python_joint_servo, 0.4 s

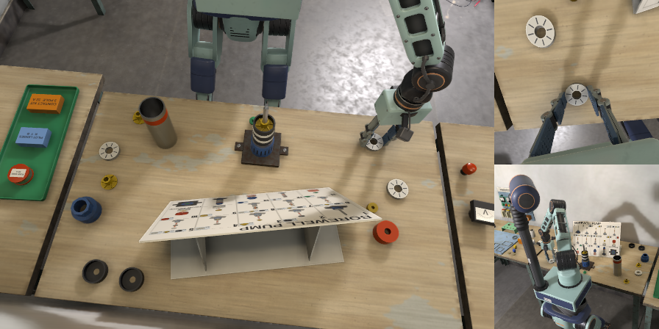R joints -33 54 25 96 -35 38 67, 359 403 25, 0 0 -100, 17 -99 0, 49. Torso joints 366. Base. Camera 799 93 784, -40 -3 -92, -10 99 1
arm.servo_j([-0.571, 0.949, 0.435, 1.675, -0.604, 0.656, 1.169])
arm.gripper.move(0.049)
torso.move(0.366)
base.move(0.000, 0.000, 0.000)

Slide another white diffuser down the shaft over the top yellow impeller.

arm.servo_j([-0.558, 0.928, 0.448, 1.679, -0.590, 0.683, 1.154])
arm.gripper.move(0.044)
